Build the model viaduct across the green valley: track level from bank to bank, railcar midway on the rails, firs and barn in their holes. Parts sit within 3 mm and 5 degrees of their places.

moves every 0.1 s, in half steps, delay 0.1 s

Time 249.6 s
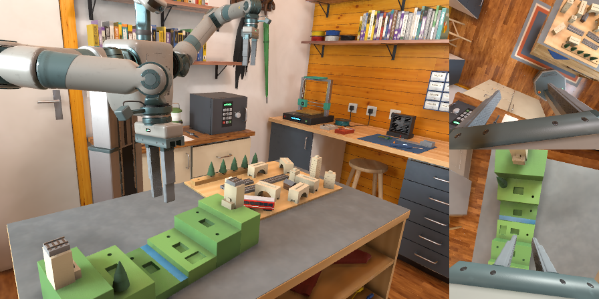C517 R470577415507599491431511571041e382506422 L532508650500600499466499406128e485448717

R530504637e555472495
R530504637506502503500e567470495
R530504635506502503500
R530506635
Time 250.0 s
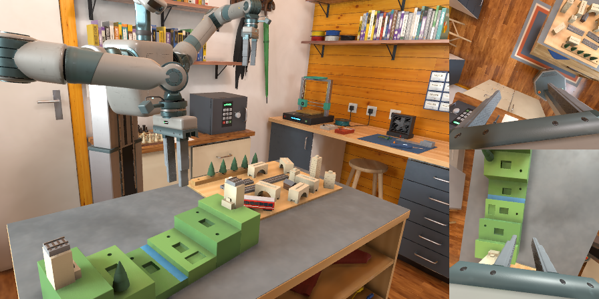C517 R475577438506600493431509572041e390503421 L532508650500600499466499406128e485448717

R530510635506500503500
R530510635506500503500
R528512635506500503500e621464513
R528514635506502503500e633466520
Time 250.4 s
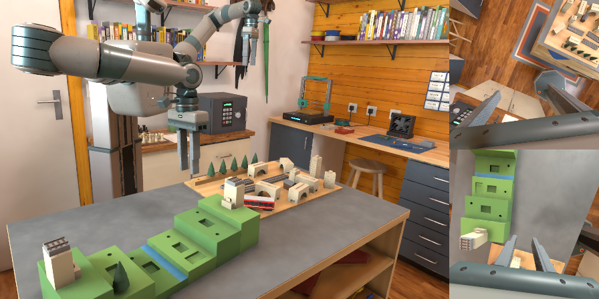C517 R480578458504600494431507572041e406498421 L532508650500600499466499406128e485448717

R528516635506502503500e641466529
R530520635506502503500e650474539
R530524633506500503500e655480549
R530528633506500503500e656488558
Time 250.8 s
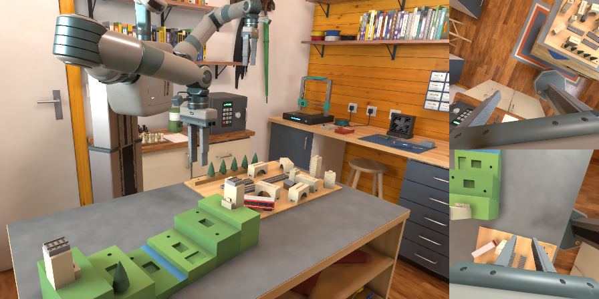C517 R485580484502600496432504573041e427493425 L532508650500600499466499406128e485448717

R529532631506500503500e655500565
R527538629e652508573
R526544621504500503500e644516580
R524550604504500501500e626526580
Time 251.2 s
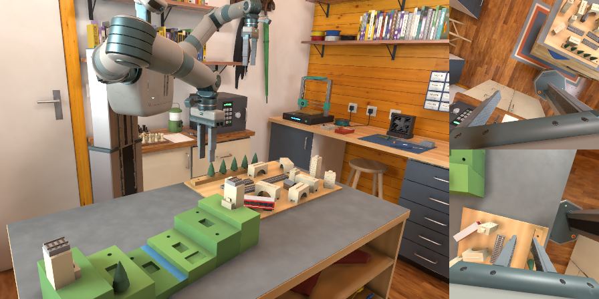C517 R490585507501600498432502573041e452493434 L532508650500600499466499406128e485448717

R519554581504502501500e598532564
R513548550
R507540525
R503524508
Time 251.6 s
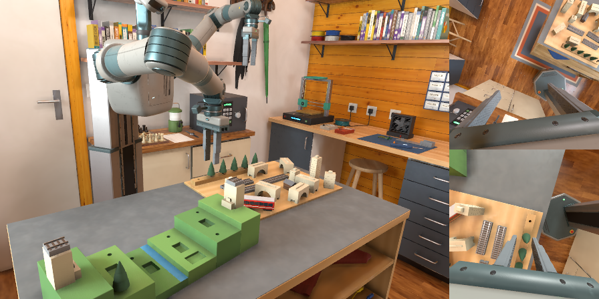C517 R493593522500600499432500574041e469498444 L532508651500600499466499406128e485448717

hold
R502506498
hold
hold
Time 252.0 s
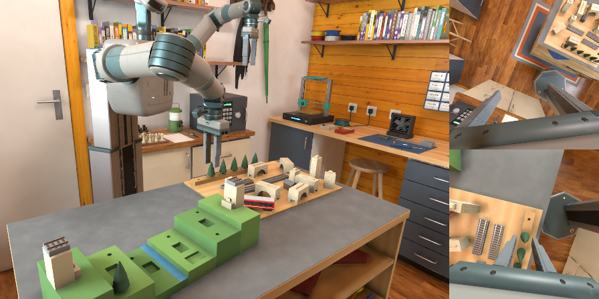C517 R493596523500600500433500574041e470500445 L532508650500600499466499406128e485448717

hold
R500516500502498500500
R500532502502496500500
R500550502
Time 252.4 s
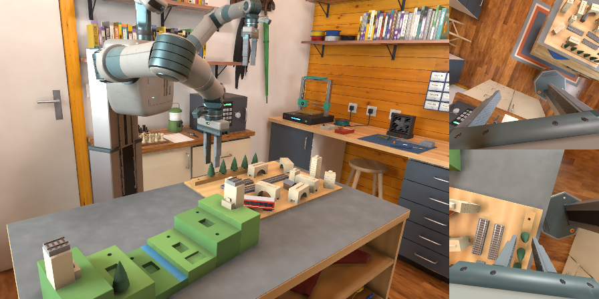C517 R494596524500600500432500574041e470501445 L532508650500600499466499406128e485448717

R502558500
R502552498e520530515
R503542496e518522515
R501526496
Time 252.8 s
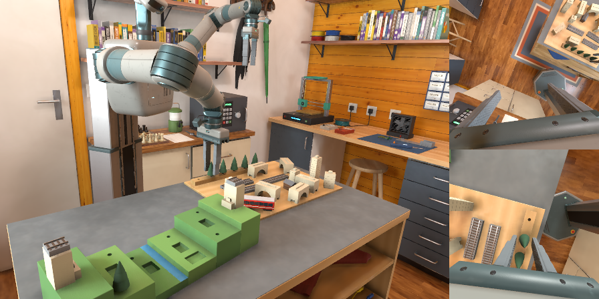C517 R493605524500600500431500573041e472507446 L532508650500600499466499406128e485448717

hold
hold
hold
hold
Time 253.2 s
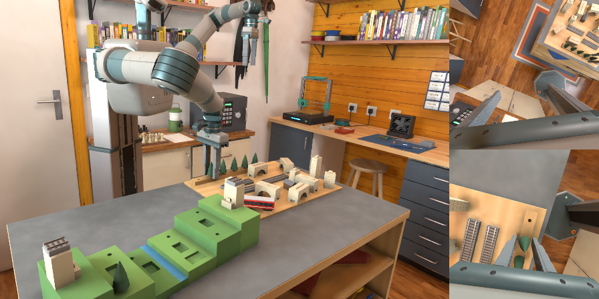C517 R493608524500600501431500573041e472509446 L532508650500600499466499406128e485447717

R502502498500500500460
hold
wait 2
R503500496
R503496496
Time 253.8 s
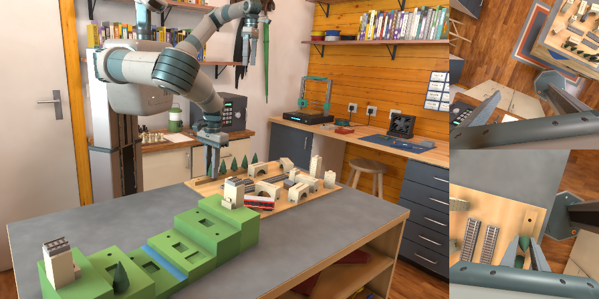C517 R493607524500600500431500573028e472509446 L532508650500600499466499406128e485447717

R503490496
R503486496
R501482496
R501478496
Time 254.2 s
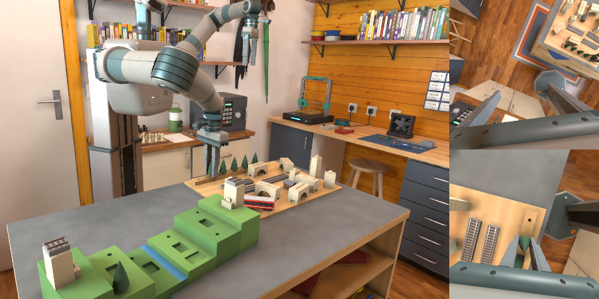C517 R493606524500600501431499573028e472508446 L532508650500600499466499406128e485447717

R501474496
R501468496
R495460479
R486448454e463452475
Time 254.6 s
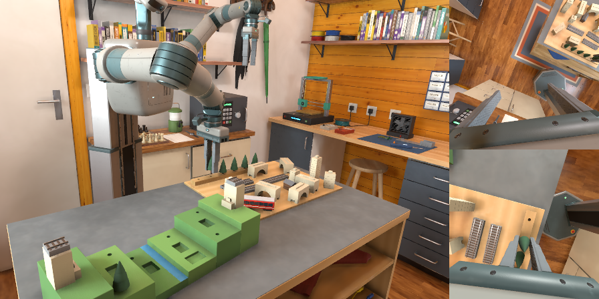C517 R493602524500600500431500573028e471505445 L532508650500600499466499406128e485447717

R474446422e430448454
R464450394e397454438
R458462375e374470430
R456474365e358484430
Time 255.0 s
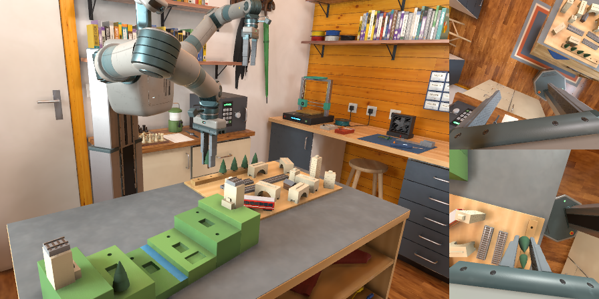C517 R491593516501600501431500573028e459498437 L532508651500600499466499406128e485448717

R454486363e355496440
R454494363e353504450
R454500361e354510460
R454502361498498500500
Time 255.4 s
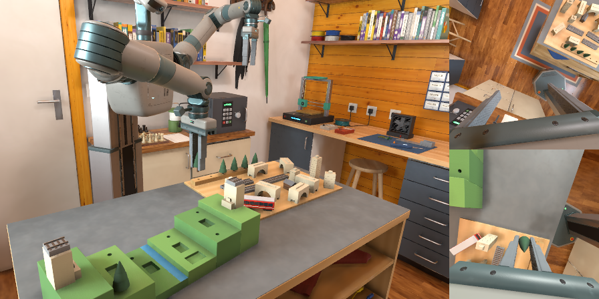C517 R482589491500600501431499573028e432497425 L532508650500600499466499406128e485448717

R454502361
R452504360
R452504360
R454504361
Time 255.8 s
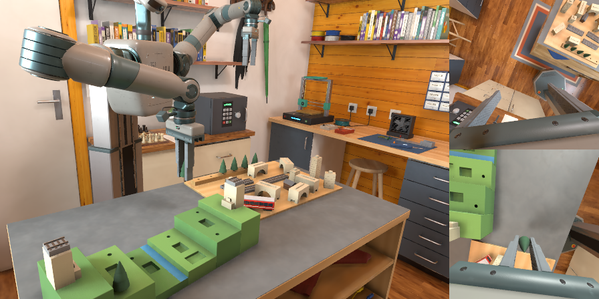C517 R474588468501600501431500572028e405501421 L532508650500600499466499406128e485448717

R454502361
R454502361
R455504359
R455504359
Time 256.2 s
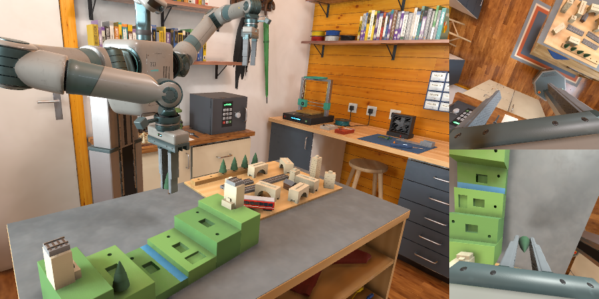C517 R466588445501600501431500572028e385507422 L532508650500600499466499406128e485448717

R455504359498498502500
R452504360
R454504361
R454504361
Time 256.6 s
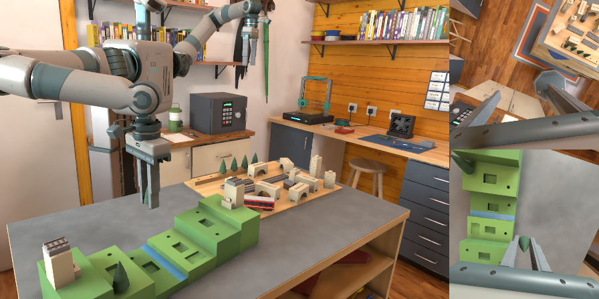C517 R457588422500600501430499571028e374510424 L532508650500600499466499406128e485448717

R458502365
R460504376
R468510395
R475522418
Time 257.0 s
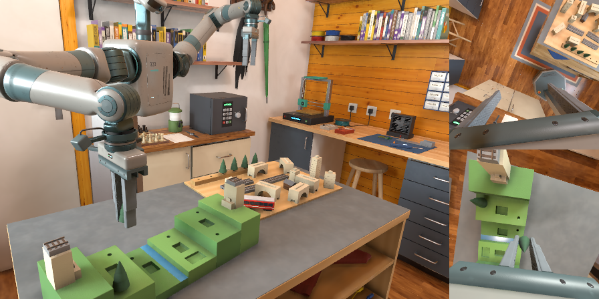C517 R450588400500600501430499571028e371511425 L532508650500600499466499406128e485448717

R484532441
R493538465
R498532482498500500500
hold
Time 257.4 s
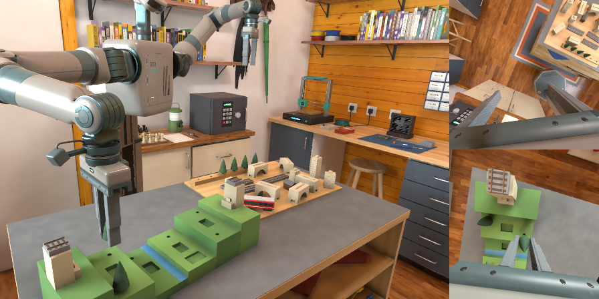C517 R446592389500600501430499571028e372511424 L532508650500600499466499406128e485448717

R503510496
hold
hold
hold
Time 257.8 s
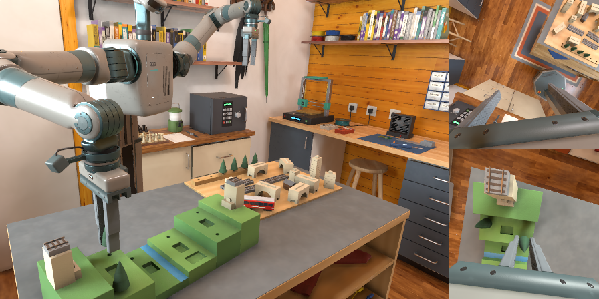C517 R446594389500600500430500571028e372511424 L532508650500600499466499406128e485448717

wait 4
R503506496
R501510496
R499512496
R499512496
R498512498
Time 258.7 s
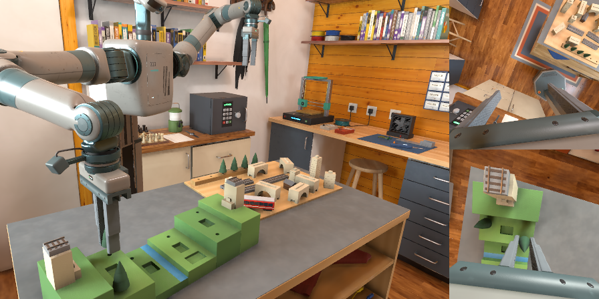C517 R446595389500600500430500571028e373511424 L532508650500600499466499406128e485448717

R500514498
R500516498
R503516496
R503516496
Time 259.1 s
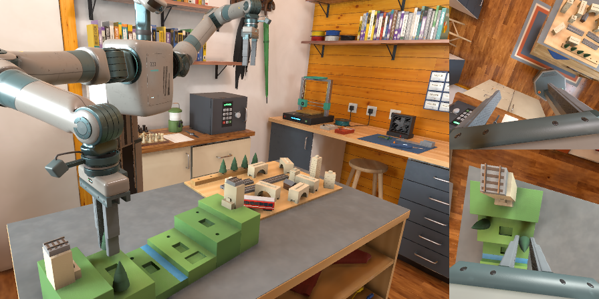C517 R445596389500600500430500571028e373512424 L532508650500600499466499406128e485448717

R503516496
R503516496
R503516496
R503514496
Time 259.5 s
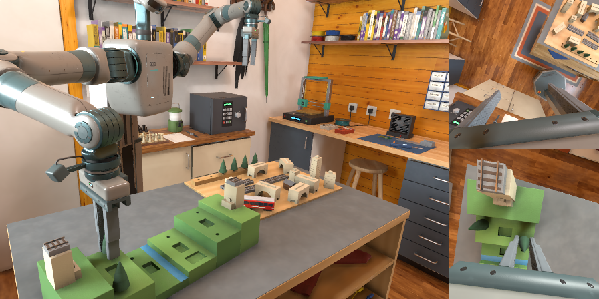C517 R445599389500600500430500571028e373512424 L532508650500600499466499406128e485448717

hold
R501510496
hold
hold
R501508496500500500513
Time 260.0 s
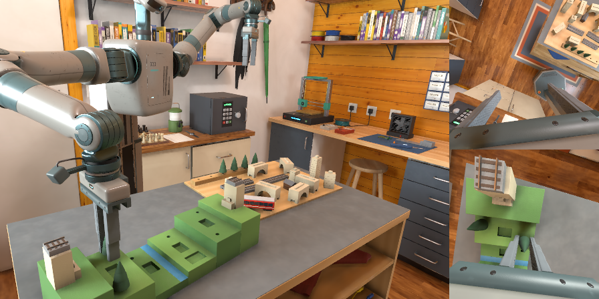C517 R445600389500600500430500571028e374512424 L532508651500600499466499406128e485448717

R501506496
hold
R500502498
R500490498
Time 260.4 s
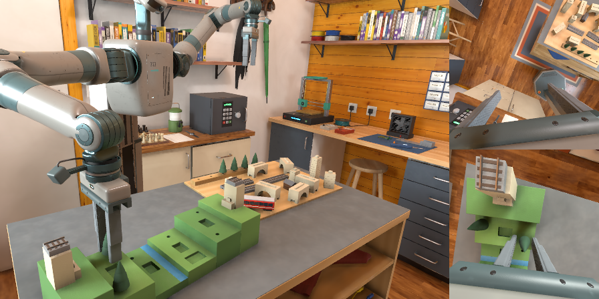C517 R446600388500600500430500571041e374512424 L532508650500600499466499406128e485448717

R500474498
R502444500
R507420509
R515410526
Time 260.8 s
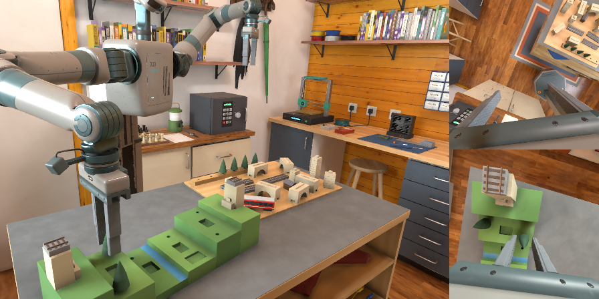C517 R445593389500600500430500571041e372512425 L532508650500600499466499406128e485448717

R524418550
R532444573
R540468592
R546488609
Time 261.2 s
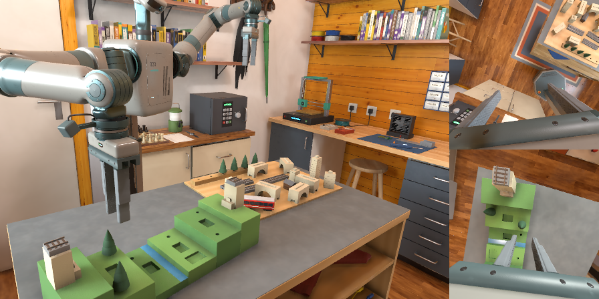C517 R449580398500600499430501571041e370511425 L532508650500600499466499406128e485448717

R550498620
R553502626
R555504629
R555506631504502501500
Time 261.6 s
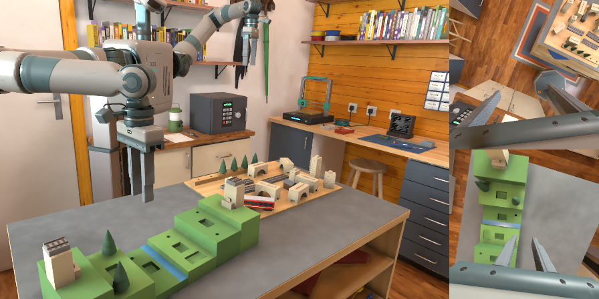C517 R458579418500600499430501571041e373510424 L532508650500600499466499406128e485448717

R555504631e560482486 Le494514513
R557504631e573478486
R557502631e584474487
R555504631e594476489
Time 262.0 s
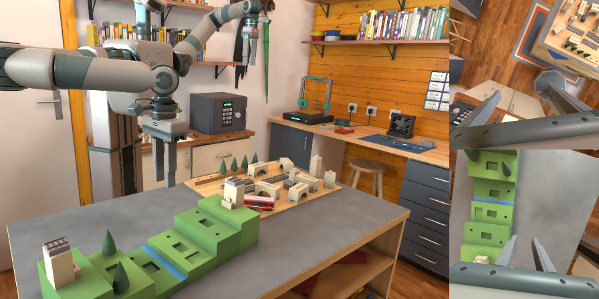C517 R467579440500600499431501572041e383508422 L532508650500600499466499406128e485448717

R555504631e608474493
R555504631e621472498
R555506631
R555506629
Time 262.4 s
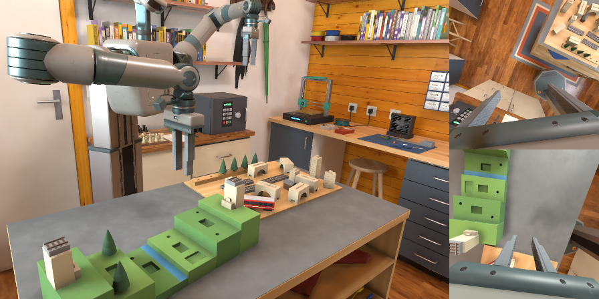C517 R476579463500600499431501572041e401504420 L532508650500600499466499406128e485448717

R555508629502502500500
R553512628
R555516631e660480540
R555518631
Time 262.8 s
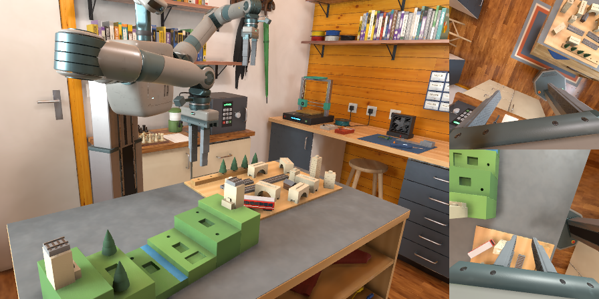C517 R485580485500600499431500573041e424501423 L532508650500600499466499406128e485448717

R555520629
R553524628
R553528626e654504586
R552536624502502498500e645510590
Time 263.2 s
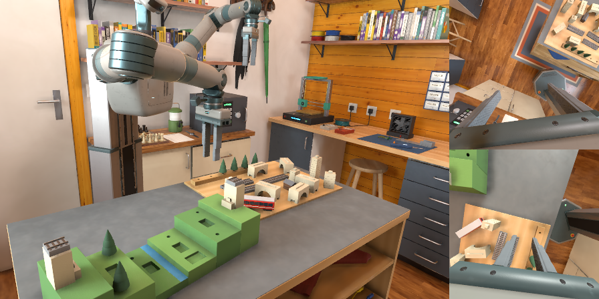C517 R495583507500600499431500573041e450500432 L532508650500600499466499406128e485448717

R550542620e636518597
R545548603e615526590
R535552582
R523548552
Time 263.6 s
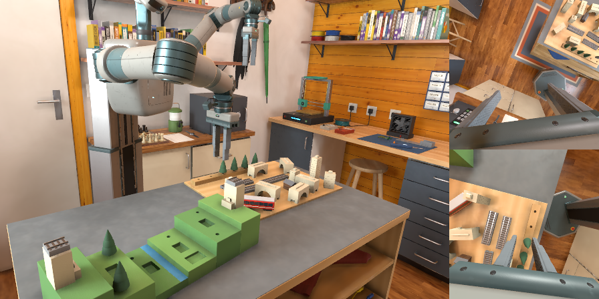C517 R503590527500600499432500573041e472503446 L532508651500600499466499406128e485447717

R515540526
R505526509
hold
hold
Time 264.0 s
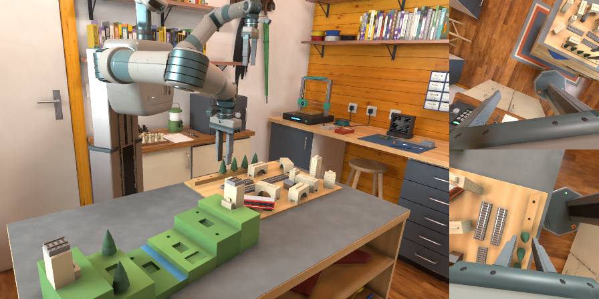C517 R505596532500600500432500573041e478508452 L532508650500600499466499406128e485447717

hold
R502518500
R502534502
R502552502
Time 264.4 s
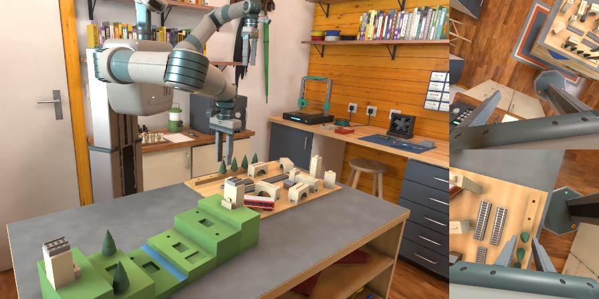C517 R505597532500600500432500573041e479508452 L532508651500600499466499406128e485447717

R502558500
R502554498
R500542498
R500526498500498500500
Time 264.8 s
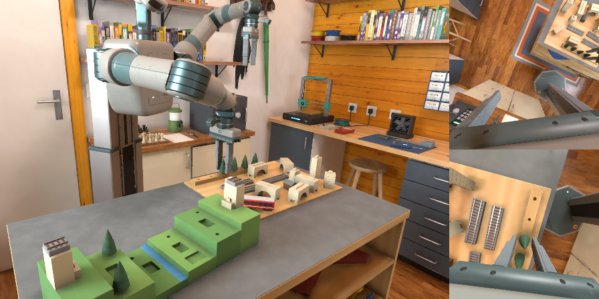C517 R505606533500600500432500573041e480514453 L532508650500600499466499406128e485447717

R500514498
hold
hold
hold
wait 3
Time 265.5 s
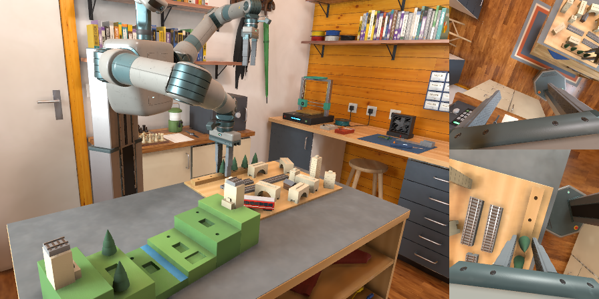C517 R505608533500600500431500573041e480517454 L532508650500600499466499406128e485447717

R500500498
hold
hold
R503502496
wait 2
R502502498502500500460
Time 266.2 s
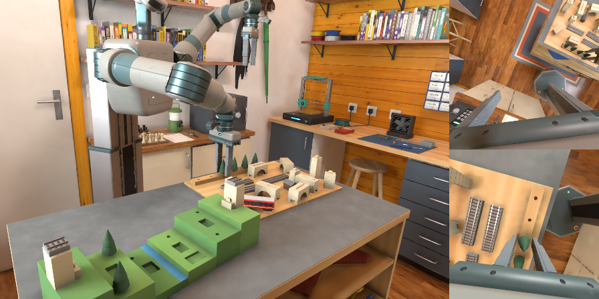C517 R505608533500600500431500573041e480517454 L532508650500600499466499406128e485447717

hold
hold
hold
R501500496
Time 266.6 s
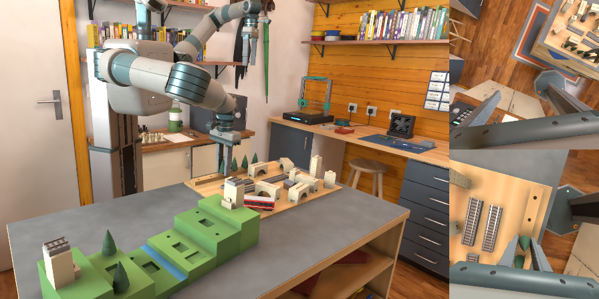C517 R505608533500600501433500574032e479517453 L532508650500600499466499406128e485447717

R501496496
R501490496
R501488496
R501482496
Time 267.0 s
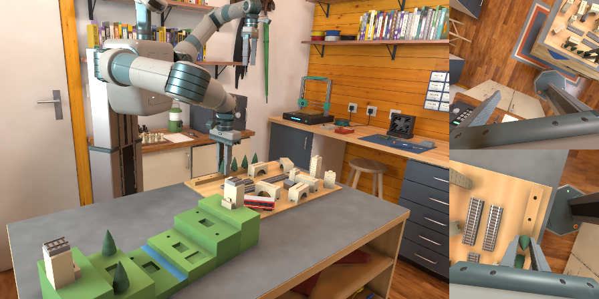C517 R505607533500600501432500573028e479516453 L532508650500600499466499406128e485447717

R500478498e514476514
R498474498
R499470496
R498460488
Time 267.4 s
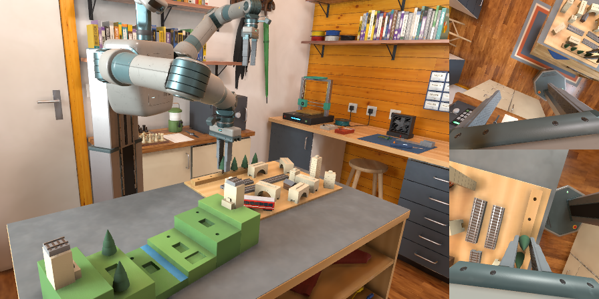C517 R505604533500600501431500573028e479513453 L532508650500600499466499406128e485448717

R492452471
R485454447
R474468424
R467484403e427476440
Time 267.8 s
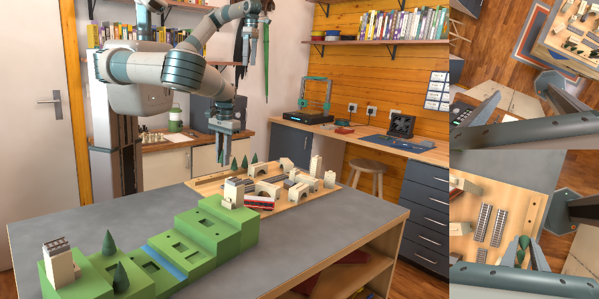C517 R503595529501600501431500573028e475508449 L532508651500600499465499406128e485448717

R463494390e414484436
R458500379e400488434
R456504375e390492435
R455502371e379494437
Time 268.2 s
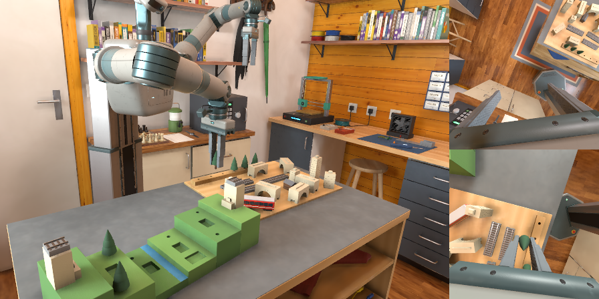C517 R497593512500600501431500573028e459505437 L532508650500600499466499406128e485448717

R453502368e378494447
R453502368e373498452
R454502367e372496460
R456504367498498500500
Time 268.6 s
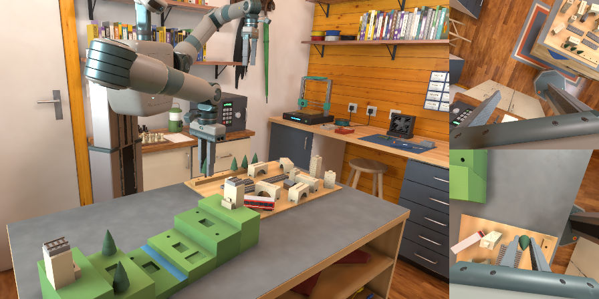C517 R489593491500600501431499573028e436505426 L532508650500600499466499406128e485448717

R456504367
R453504368
R453504368
R453502368
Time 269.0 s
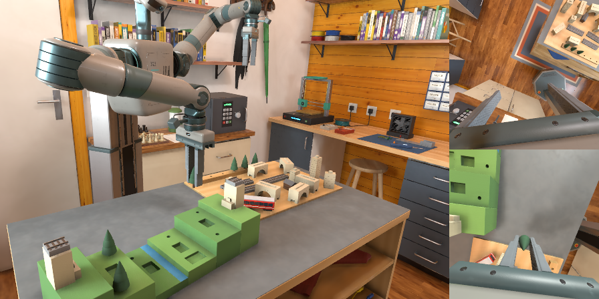C517 R482593472501600501431500572028e413506421 L532508650500600499466499406128e485448717

R453502368
R454502367
R454504367
R454504367
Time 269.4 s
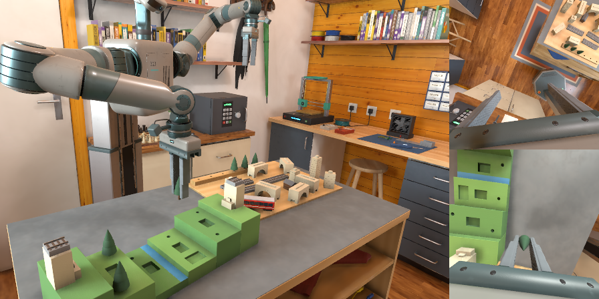C517 R473593447500600501431500572028e394508421 L532508650500600499466499406128e485448717

R453504368
R455504369
R455504369
R455508371498498502500
